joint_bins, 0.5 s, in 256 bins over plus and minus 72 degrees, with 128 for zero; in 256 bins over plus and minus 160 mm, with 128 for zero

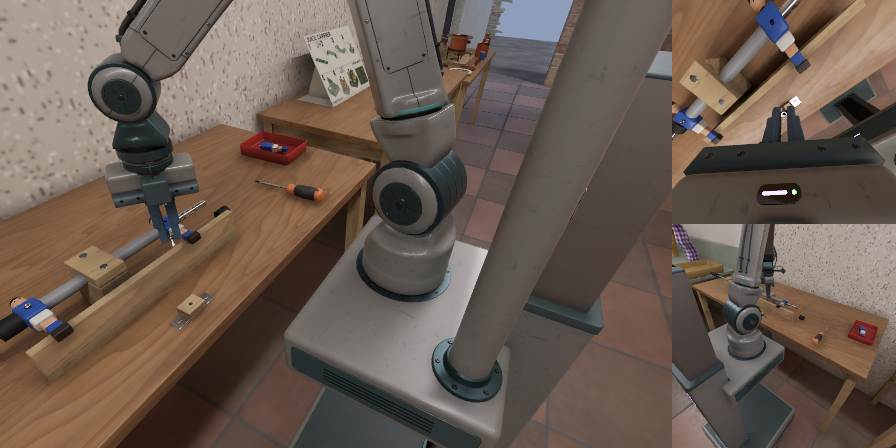R joints 10 17 43 124 -16 44 -101, 402 185 134, 0 1 -100, -59 -81 -1, 8. Torso joints 493. Base. Camera -29 470 490, 35 -73 -59, -89 -45 3

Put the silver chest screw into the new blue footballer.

147 145 135 112 112 136 44 14 128 128 128 128
